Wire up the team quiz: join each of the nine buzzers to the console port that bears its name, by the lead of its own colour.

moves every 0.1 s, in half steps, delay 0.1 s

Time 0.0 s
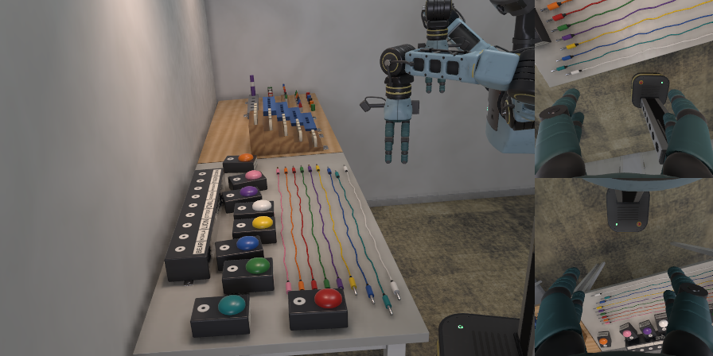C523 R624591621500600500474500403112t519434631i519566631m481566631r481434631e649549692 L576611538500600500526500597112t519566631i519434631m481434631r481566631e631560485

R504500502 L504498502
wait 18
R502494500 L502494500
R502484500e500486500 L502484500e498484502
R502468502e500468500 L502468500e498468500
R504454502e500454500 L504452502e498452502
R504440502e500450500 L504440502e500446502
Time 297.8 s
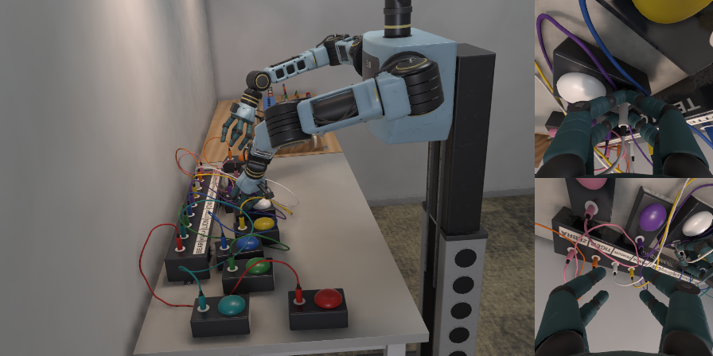C523 R463630634454584470552498415045t519469631i519531631m481530631r481470631e559567675 L472665588469588535426500433000t519507627i519497626m481488630r481511630e509580503

hold
hold
hold
hold
hold
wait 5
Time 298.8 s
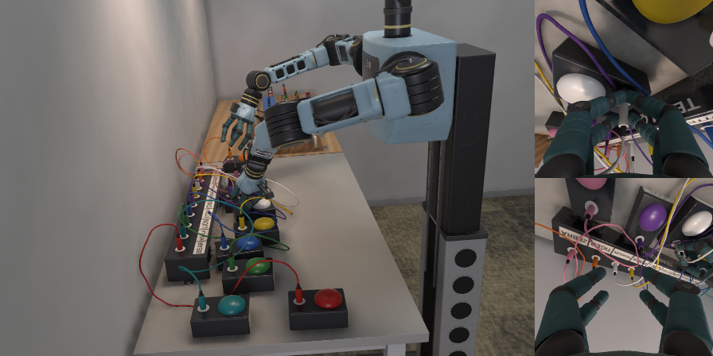C523 R463630634454584470552498415045t519469631i519531631m481530631r481470631e559567675 L472665588469588535426500433000t519507627i519497626m481488630r481511630e509580503

hold
hold
hold
hold
hold
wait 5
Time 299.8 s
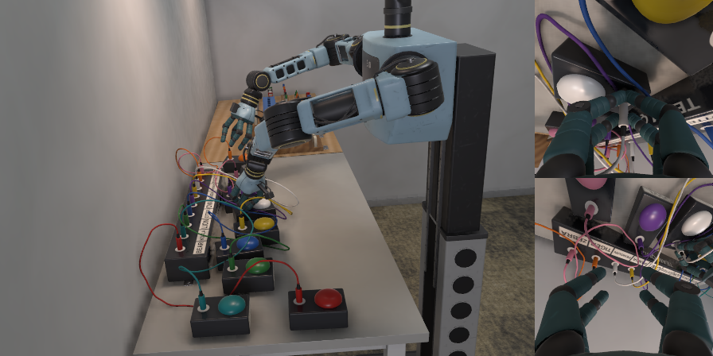C523 R463630634454584470552498415045t519469631i519531631m481530631r481470631e559567675 L472665588469588535426500433000t519507627i519497626m481488630r481511630e509580503

hold
hold
hold
hold
hold
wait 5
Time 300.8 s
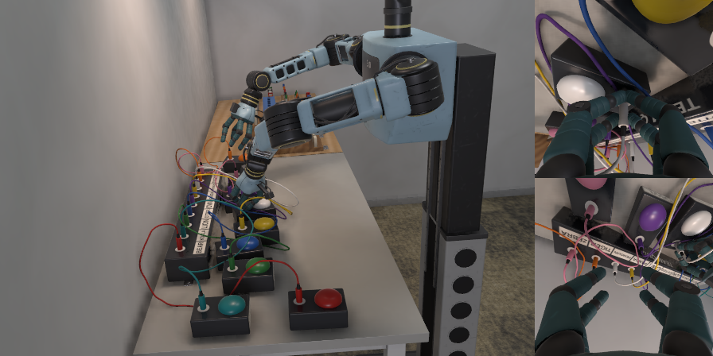C523 R463630634454584470552498415045t519469631i519531631m481530631r481470631e559567675 L472665588469588535426500433000t519507627i519497626m481488630r481511630e509580503

hold
hold
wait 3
L500500498494504496500
L498500498490510493500
L498500496490516493500
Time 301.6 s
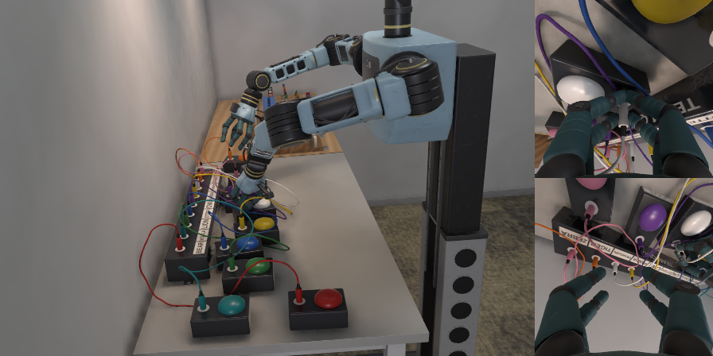C523 R463630634454584470552498415045t519469631i519531631m481530631r481470631e559567675 L472665587470589534425500433000t519507627i519497626m481488630r481511630e509580504

L496502496494522496500
L496502494498530498500
L496502494502532500500
L496502494502524500500
hold
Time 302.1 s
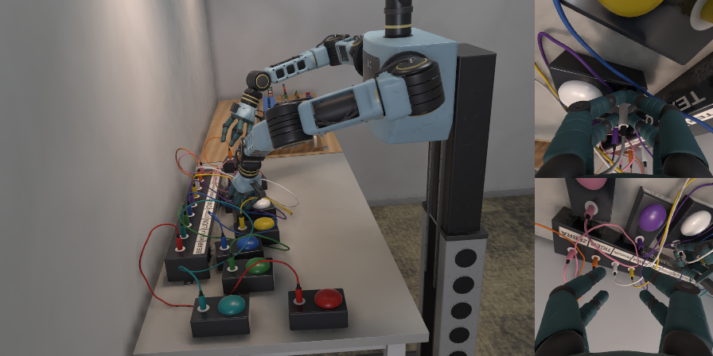C523 R463630634454584470552498415045t519469631i519531631m481530631r481470631e559567675 L471665587479591535415500448000t519507627i519497626m481488630r481511630e510581504

hold
hold
hold
hold
hold
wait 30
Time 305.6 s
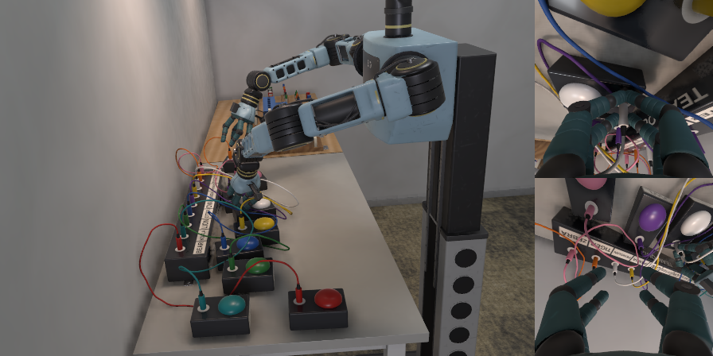C523 R463630634454584470552498415045t519469631i519531631m481530631r481470631e559567675 L471665587480591537412500453000t519507627i519497626m481488630r481511630e510582503

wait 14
L502498498498502500500
L502496498496506498500t500510504i500486505m500494502r500507502
L500496498496512498500m500493502r500508502
L500496498498516500500m500493502r500509502
L500498498m500495501r500505500
L502498496500506500500m500499500r500501500
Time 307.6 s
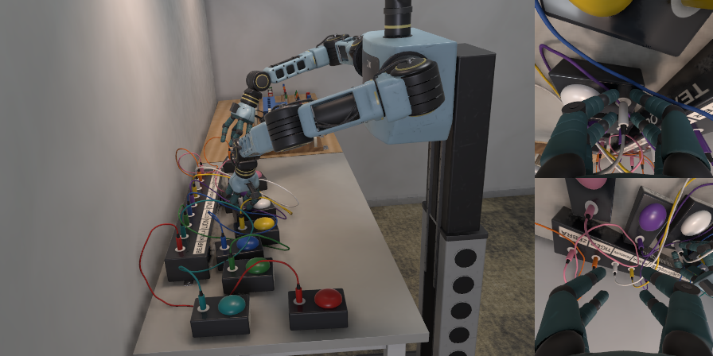C523 R463630634454584470552498415045t519469631i519531631m481530631r481470631e559567675 L471664587484592537409500459014t519516631i519485631m481482631r481518632e510582504

L502498496500502500500t500501500m500501499r500498499
Lr500498500
Lm500501500
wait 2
L504498498
L506498498
hold
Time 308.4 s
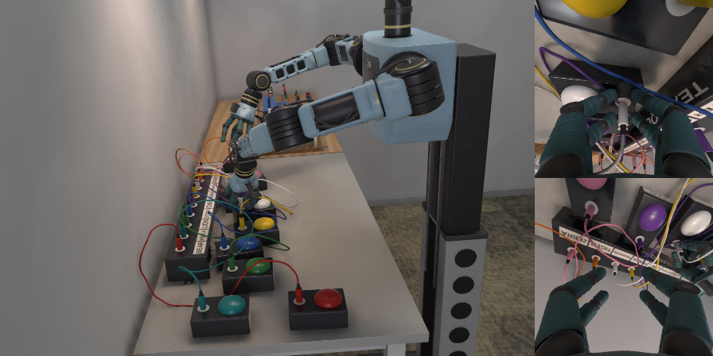C523 R463630634454584470552498415045t519469631i519531631m481530631r481470631e559567675 L471664587484592537408500461017t519517631i519484631m481482631r481517631e510582503

L504498496
hold
hold
hold
L500498496498510500500
L500500494494518498500
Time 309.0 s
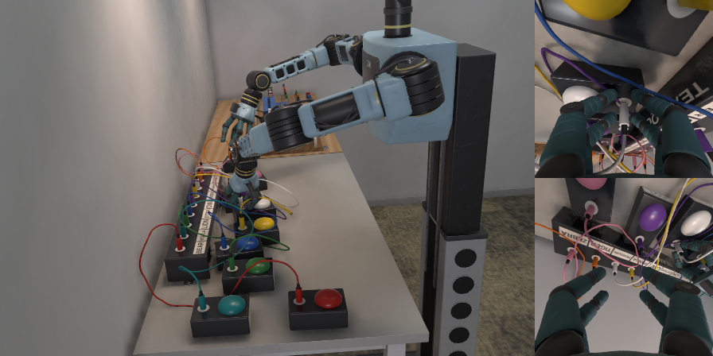C523 R463630634454584470552498415045t519469631i519531631m481530631r481470631e559567675 L471664587484592537408500461017t519517631i519484631m481482631r481517631e510582503

L500502494494516498500
L502502496494508498500
L504500498496494500500
L506500498498484500500
L508500501500474500500
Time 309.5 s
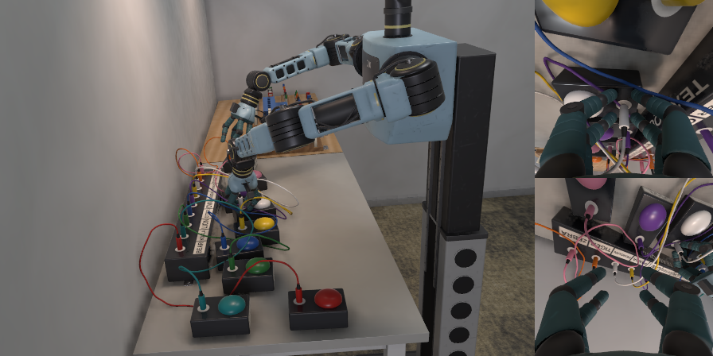C523 R463630634454584470552498415045t519469631i519531631m481530631r481470631e559567675 L471665586489593534405500468017t519517631i519484631m481482631r481517631e511583505

L508500501500468500500e499486508
L510498503500464500500
L510498503500462500500i500498501
L510500503500464500500
L506498500500470500500
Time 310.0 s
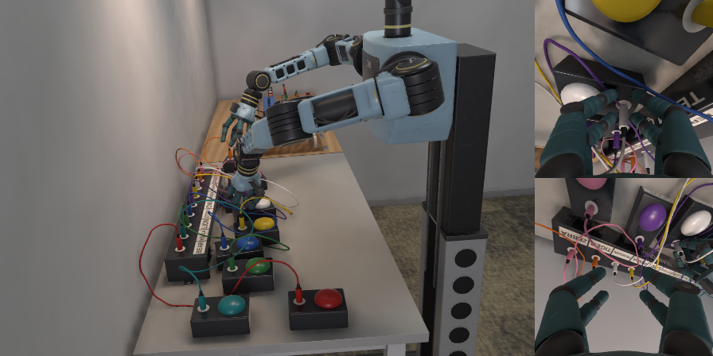C523 R463630634454584470552498415045t519469631i519531631m481530631r481470631e559567675 L472665587481594530416500445017t519517631i519484631m481482631r481517631e510580507

L504498500500482500500
hold
Li500497500
hold
hold
hold
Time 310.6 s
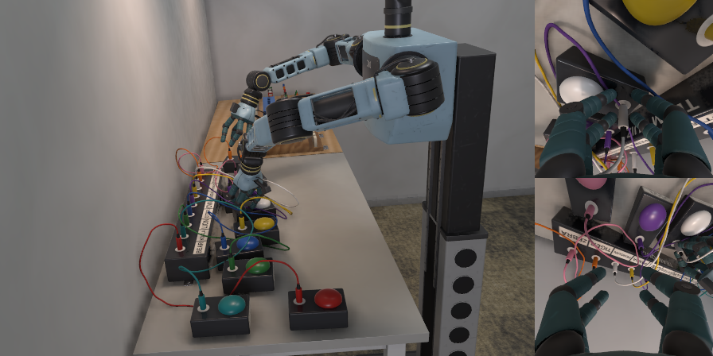C523 R463630634454584470552498415045t519469631i519531631m481530631r481470631e559567675 L472665587477594526425500434019t519517631i519483631m481482631r481517631e510580508

L502502498492498493500t500498499i500503499m500504498r500496498
L502504500487496489500t500494498i500510497m500510496r500490496
L504504500489494489500t500498500i500505499m500505499r500495499
L504502500496494496500t500492497i500514495m500515495r500486495
L504502498t500485494i500522489m500525488r500476488
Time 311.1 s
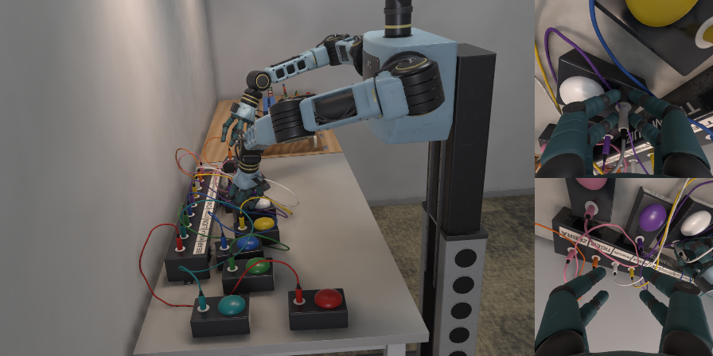C523 R463630634454584470552498415045t519469631i519531631m481530631r481470631e559567675 L472665587482596520426500433009t519513630i519489629m481487630r481513630e512581512

Lt500503501i500495502m500497501r500503501
Lm500496502r500504502
Lt500501503i500496504
Lt500499502i500500502
Lt500498502
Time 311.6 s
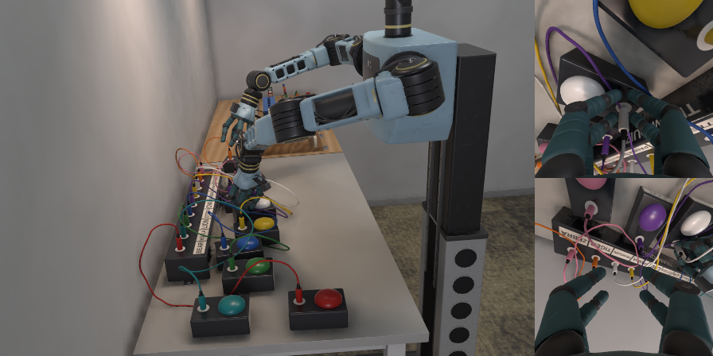C523 R463630634454584470552498415045t519469631i519531631m481530631r481470631e559567675 L473665587481596520427500432005t519511630i519490630m481484631r481516631e512581512

Lt500496501i500503501
Lt500495500i500504500
Lt500495500i500505500
Lt500494500i500505500
Lt500494499i500505500m500501499
